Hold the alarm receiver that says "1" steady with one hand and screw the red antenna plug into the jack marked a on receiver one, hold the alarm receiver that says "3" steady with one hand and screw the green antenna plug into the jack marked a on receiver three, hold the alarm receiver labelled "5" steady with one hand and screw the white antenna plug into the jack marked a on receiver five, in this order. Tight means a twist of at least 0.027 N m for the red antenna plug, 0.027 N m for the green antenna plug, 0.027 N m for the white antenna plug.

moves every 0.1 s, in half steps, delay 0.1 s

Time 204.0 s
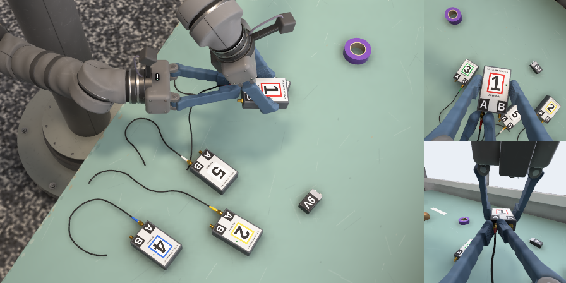C564 R514732390600508506506489401007e383754429 L528733386542591502505500400054e524661464

R500498500640512508500e499500498
R500498500643512509500e499500498
R500498500643512509500e500500500
R500500500642512507500e503500501
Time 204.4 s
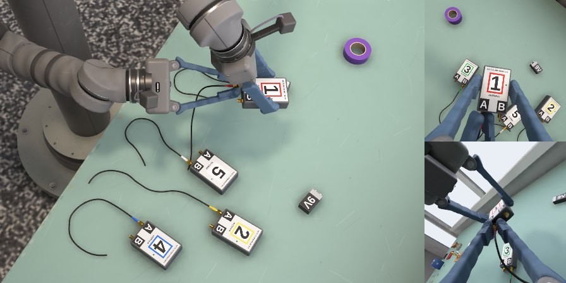C564 R514732390600508505497576435007e383754430 L528733386542591502505500400054e524661464

R500500500642512507500e500500500
R500500500642510507500e498500494
R500500500642510507500e499500496
R500500500642510507500e500500496
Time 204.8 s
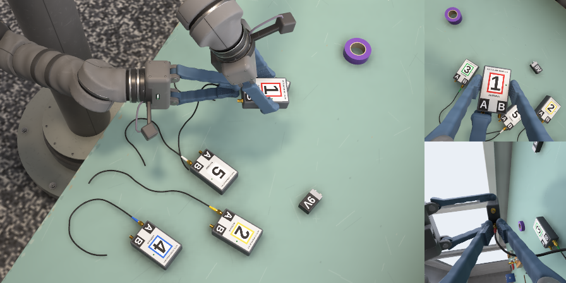C564 R514732390600508505492598516007e383754430 L528733386542591502505500400054e524661464

R500500500645512509500e501500497
R500500500638510509500e496500491
R500500500601508506500e496500489
hold
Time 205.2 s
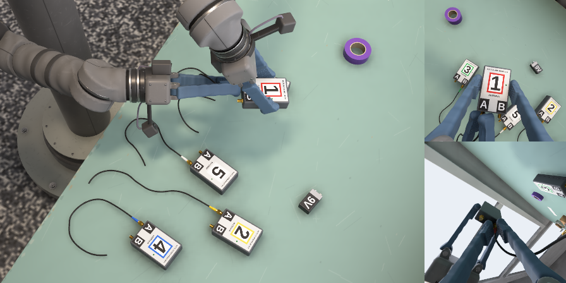C564 R514732390600508505491561578007e383754430 L528733386542591502505500400054e524661464

L500500500500502500500
hold
hold
hold
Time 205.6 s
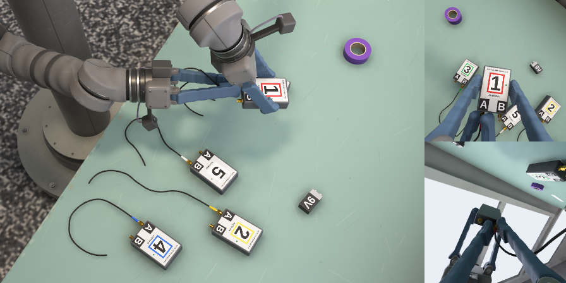C564 R514732390600508505492550586007e383754429 L528733386542591502505500400054e524661464

R500498500500498500510
R500498500500498500509
hold
hold
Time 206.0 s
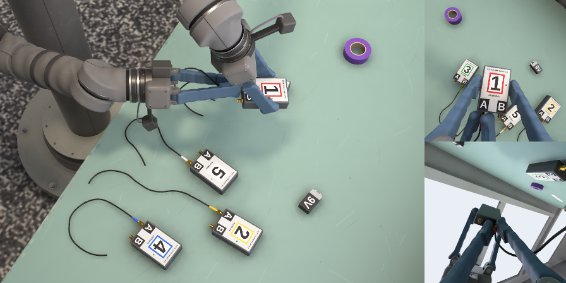C564 R514732390600508505492550586017e383754429 L528733386542591502504500400054e524661464

hold
L500498500
R500502500478498498500
R500500500434494495500
R500500500390492493500
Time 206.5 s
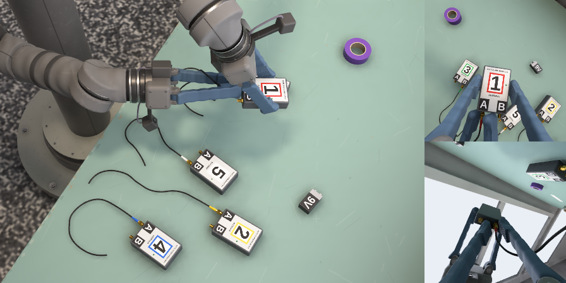C564 R514732390600508505491556582016e381754426 L528733387542591502504500400054e524661465

R499500498367490493500
R498502501360488492500e449486385
R498500501360488492500e453476379
R498500501360488492500e460468380
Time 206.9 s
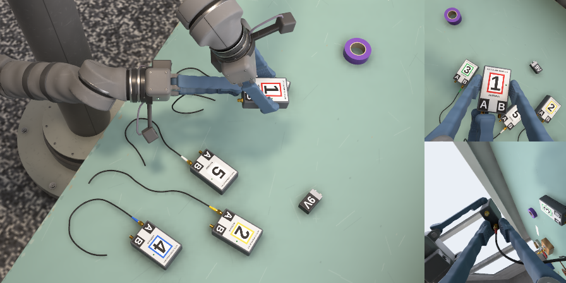C564 R514732390600508505491596528016e375753412 L528733387542591502504500400054e524661465

R500500500357488491500
R500500500357488491500
R499500498360488492500e486472437
R498500501360488492500e493486471
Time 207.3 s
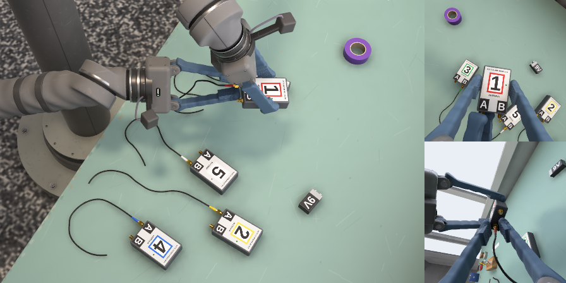C564 R514732390600508505496583444016e369748393 L528733386542591502504500400054e524661465

R498500501360488492500e500496494
R500500500358488493500e500500500
R500500500358488493500e500498496
R500500500358488493500e500498494
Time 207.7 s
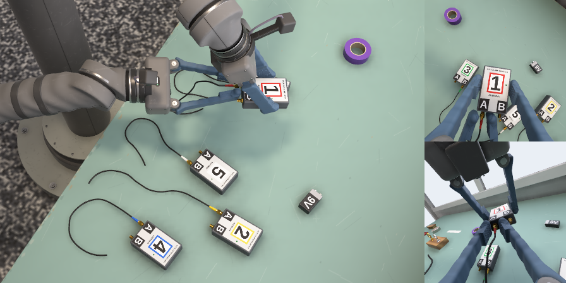C564 R514732390600508505504511401016e368746389 L528733386542591502504500400054e524661465

R500500500358488493500e499498496
R500500500358488493500e500500500
R500500500358488493500e501502502
R500500500357488491500e499500498
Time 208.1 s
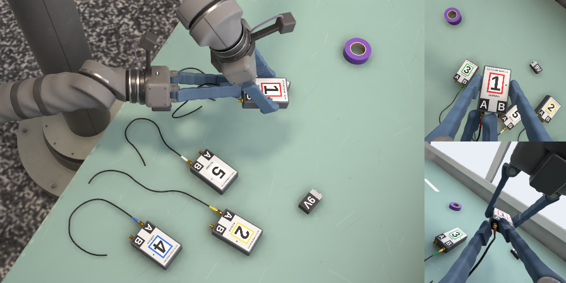C564 R514732390600508505509424435016e368746389 L528733387542591502504500400054e524661465

R500500500357488491500e500498494
R500500500355488491500e500498496
R500500500358490493500e500500500
R500500500358490493500e500494489
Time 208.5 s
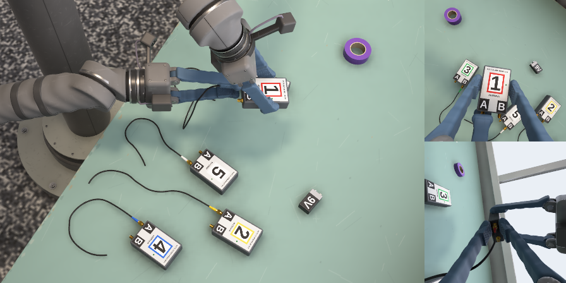C564 R514732390600508505507400506016e368745388 L528733386542591502504500400054e524661465

R500500500358488493500e496480463
R500500500378490494500e497472452
R500500500424494497500
hold
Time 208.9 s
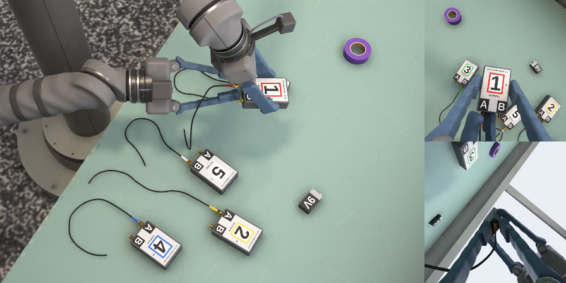C564 R514732390600508505500444583016e367742383 L528733386542591502504500400054e524661465

hold
hold
R500500500500500500491
hold
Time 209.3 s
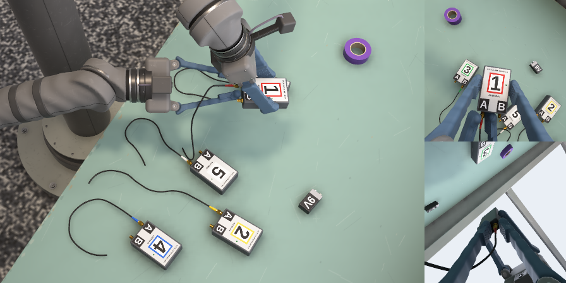C564 R514732390600508505500450587016e367742382 L528733386542591502504500400054e524661465

hold
hold
hold
hold
R500500500506500500500
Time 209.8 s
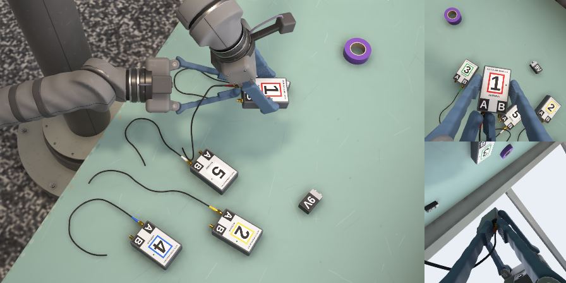C564 R514732390600508505500451587007e367742382 L528733386542591502504500400054e524661465

R500500500541502501500
R500500500583506504500
R500500500614510507500
R500500500627510507500
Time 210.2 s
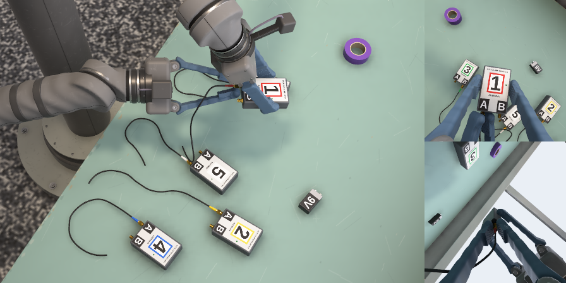C564 R514732390600508505502427568007e367743385 L528733386542591502504500400054e524661464

R500500500629510506500
R500500500629510506500
R500500500630512508500e532536612
R500500500630512508500e539530618
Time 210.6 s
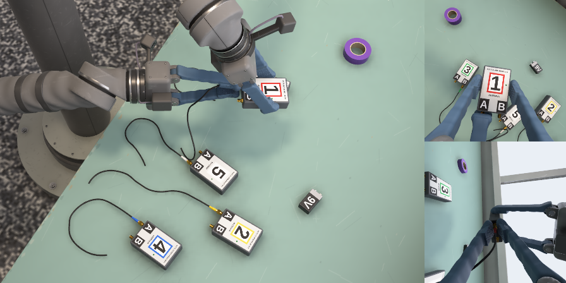C564 R514732390600508506508400496007e370750399 L528733386542591502504500400054e524661465

R500500500630512508500e543522618
R500500500629512506500e547512611
R500500500629512506500e550504607
R500500500629512506500e546498592
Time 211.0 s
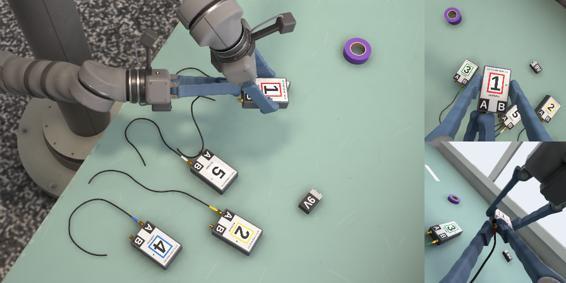C564 R514732390599508506510434425007e377754418 L528733386542591502504500400054e524661465

R500500500630512508500e530496557
R500500500630512508500e515498527
R500500500630512508500e501500502
R500500500627510507500e499500498
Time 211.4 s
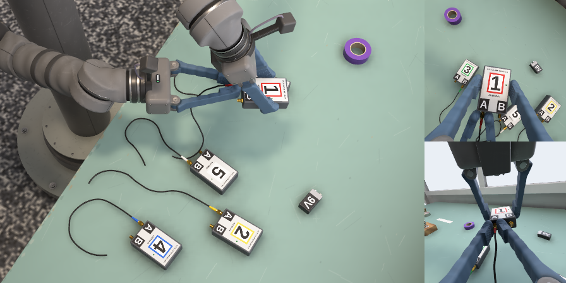C564 R514732390600508505505507400007e383754430 L528733386542591502504500400054e524661465

R500500500607508506500e501500502
R500498500581506505500e504500505
R500498500548504503500e501500504
hold
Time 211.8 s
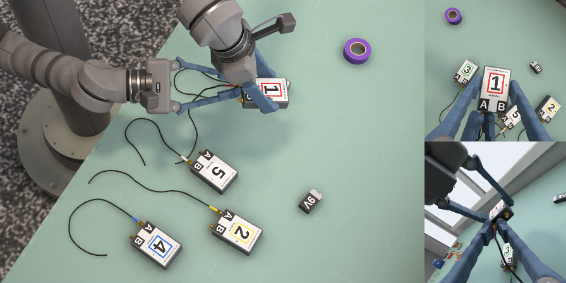C564 R514732390599508506499564423007e384754430 L528733387542591502504500400054e524661464

hold
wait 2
R500500500500500500509
hold
hold
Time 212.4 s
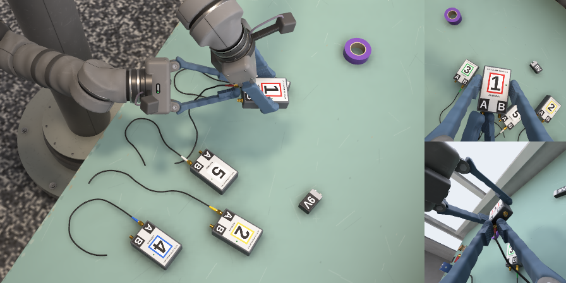C564 R514732390600508506499568426007e384754430 L528733386542591502504500400054e524661464

hold
hold
hold
R484496498
R467492498497500499500
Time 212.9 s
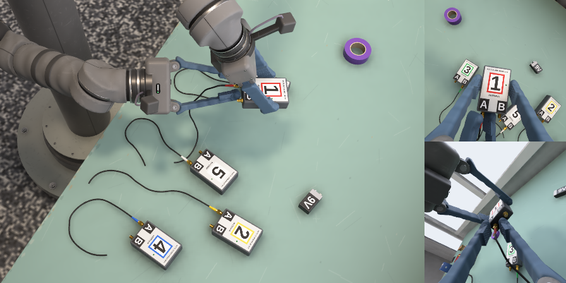C564 R514732390600508506499568427016e383754430 L528733387542591502504500400054e524661465

R445486496485500499500
R437482497468498500500
R437476497452496497500 L498504501500506500500
R442476499443494496500 L494510502499514498500
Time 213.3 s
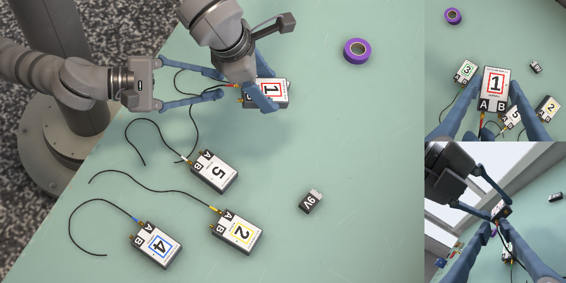C564 R505729389600508505499559419016e377755429 L528733386542591502504500400054e524661465

R446476499438494496500 L493518503499526498500
R448476499437494497500 L491524504499536496500
R452478497443494496500 L486530503499546496500
R459482499449494496500 L485536506499554496500
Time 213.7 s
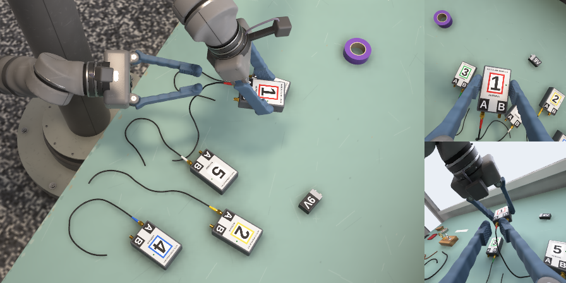C564 R494725389600509505503521402016e361756418 L526737387543590492484500401054e527665469

R468486500460496496500 L483538506497558497500
R476490499471496496500 L483540506497560497500
R487494499484498498500 L481538505497560497500
L481540505498560494500
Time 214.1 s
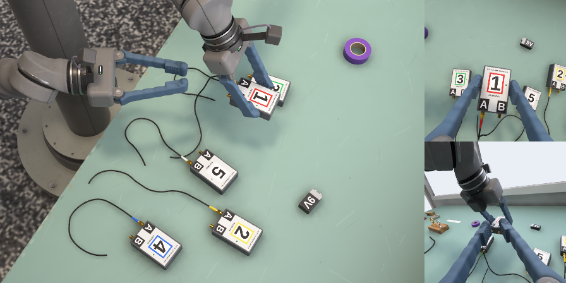C564 R490723388600508505505501400016e356755413 L524743388541589478454499411054e530671476

L481540505496560495500
L486542503496556495500
L501554487497544497500
L518566468499530498500
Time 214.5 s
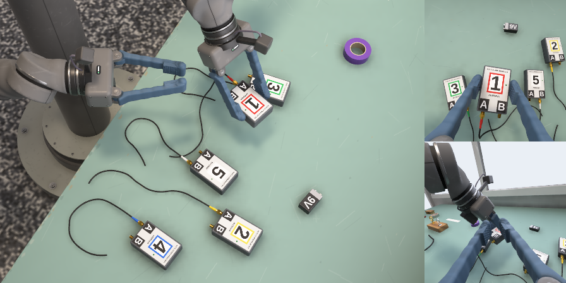C564 R489722388600508505505500400016e354754412 L521750389533587464426500433054e533679486

R500500500 L527572460
L526568462
L520560473
L512554482
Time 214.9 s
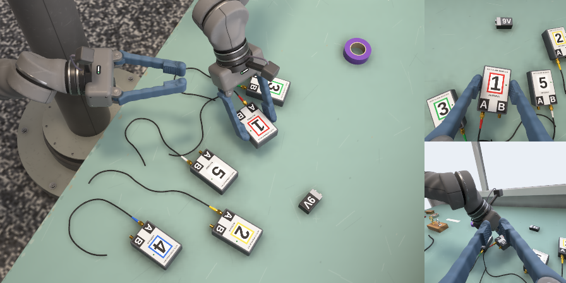C564 R489723388600508505505500400016e355754413 L525764382530587461420500440054e531688484

L507542491
L503534497
hold
hold
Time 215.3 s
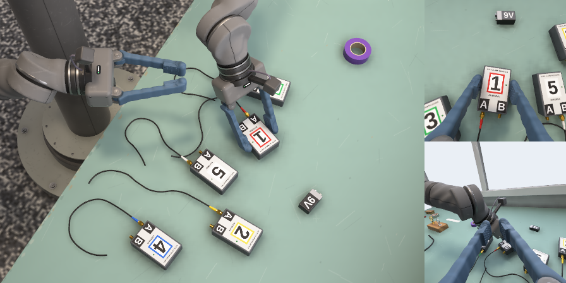C564 R489722388600508505505500400016e355754413 L526770380530587461420500440054e530691483

L500502500
hold
hold
L500500500500500500520
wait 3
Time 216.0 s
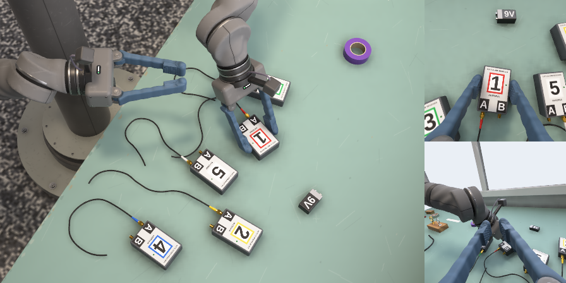C564 R489722388600508505505500400016e354754412 L526770380530587460420500440059e529691483

hold
hold
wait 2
R500500500500500500503 L499478503
R502500499 L495454510
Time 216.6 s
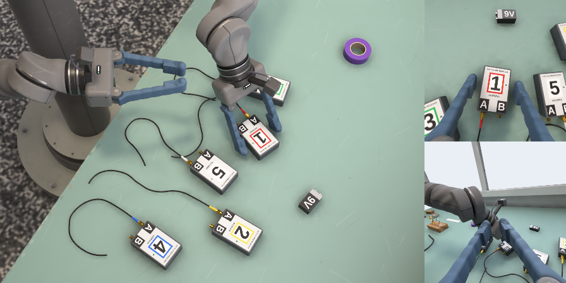C564 R489722388600508505505500400016e354754412 L526770380530587461420500440074e529691483

L497430525500492500500
R504502499501498502500 L498422544501482502500
L507434568503466501500
R503502497 L515450589503454501500e520458535
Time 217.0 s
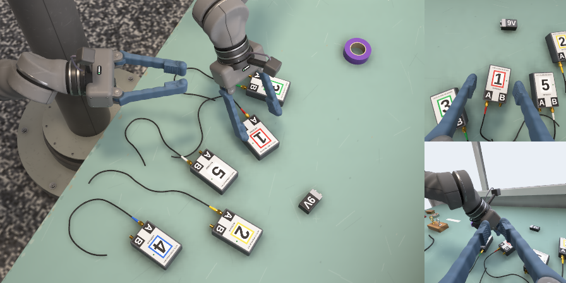C564 R490723388600508506506500400019e355754412 L526759385532587462424500435074e532686486

R503502497498498501500 L521468604503444501500e518462536
R503502497 L522476607502442499500
L521492595502446499500
R502502499 L520508580501456497500
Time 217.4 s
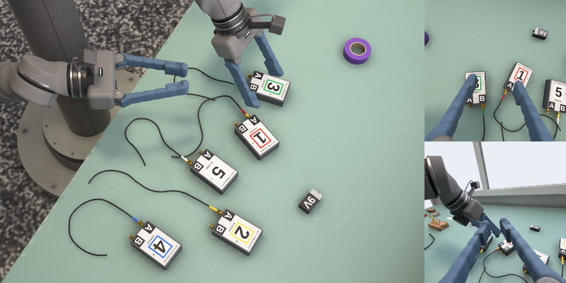C564 R490723388599509507507500400019e355754410 L529753403542587474448499414074e535680493

L518522553501470497500
L511530530502482499500
R502500499 L506524510
hold
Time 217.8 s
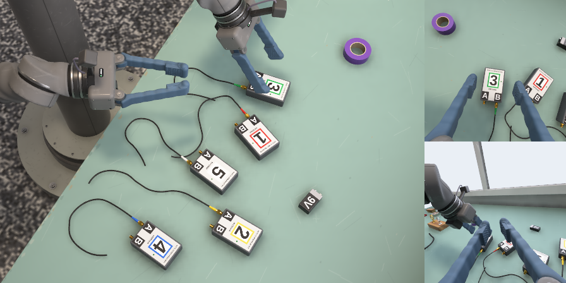C564 R490723388599509507507500400019e355754410 L532757412547587482464500407074e536680497

R500500500500498500500 L500504500500500500500
R500500500
hold
hold
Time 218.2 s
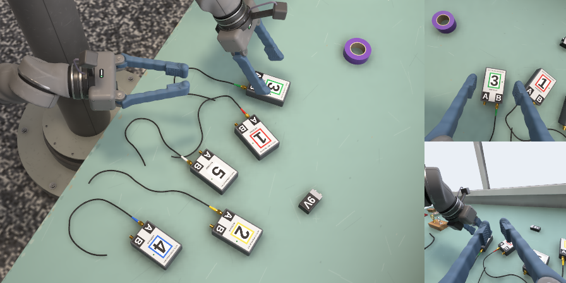C564 R491723388599509508508500400019e355754409 L532757412547587482465500407074e536680497

L502520499
L506538498
L507556497
L511558496
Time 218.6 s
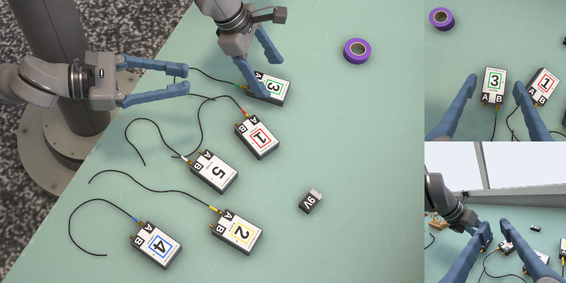C564 R491723388599509508508500400019e355754409 L533762411546587483465500406074e535683496

L507552497
L508540499
L504524500
hold
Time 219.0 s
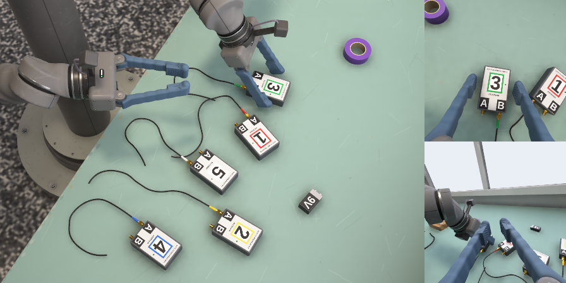C564 R491723388599509508508500400019e355754409 L534770411547587483465500406074e534688496

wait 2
L500500500500500500460
L500500500500500500460
L500500500500500500460
L500500500500500500460
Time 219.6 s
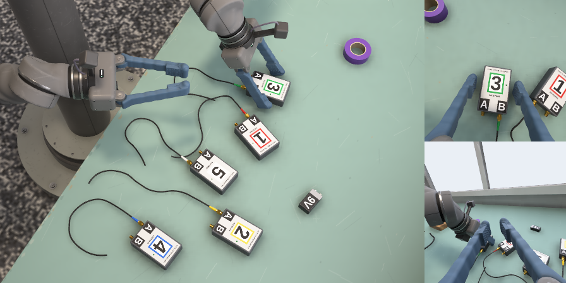C564 R491723388599509508508500400019e355754409 L534770411547587482464500407058e534688496

L500500500500500500490
L500500500500500500490
L500496500500500500490
L500482500
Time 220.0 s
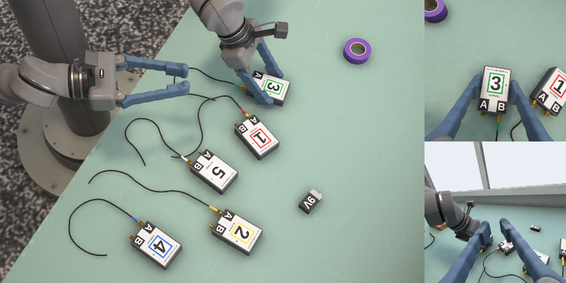C564 R491723388599509508508500400019e355754409 L534770411546587482464500407054e534688496

L499462498
L495434493500496500500
L491414487501490502500
L480404471501478504500
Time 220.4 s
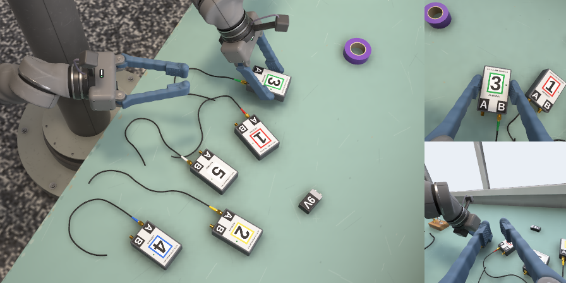C564 R491723388599509508508500400019e355754409 L533761410547587483466500406054e535683495

L468406456502468506500
L460408447503460507500
R502500499 L456412442503458507500
R511500500 L458420446501460508500
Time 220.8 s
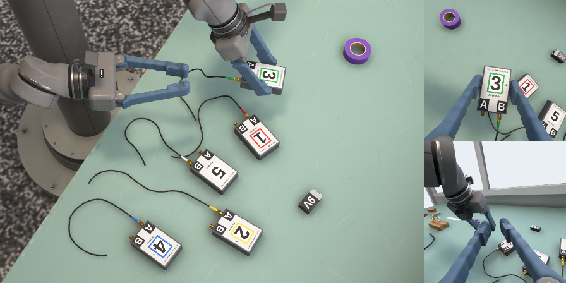C564 R491723388599509508508500400019e355754409 L527745402545589494487500401054e532672481

R520502501 L462430452500466506500
R525502503 L471446464500472506500
R520502503 L479460474501480504500
R513500501 L488478485
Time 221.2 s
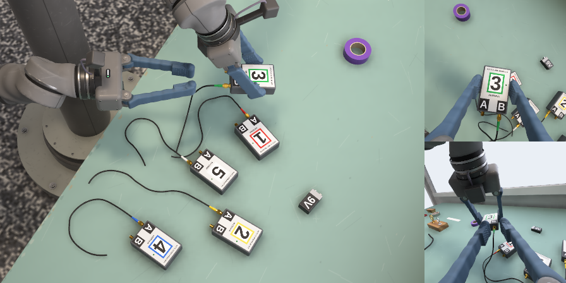C564 R494724388599509508508500400019e358754409 L522735395543590502504500400054e528665471

hold
hold
hold
hold
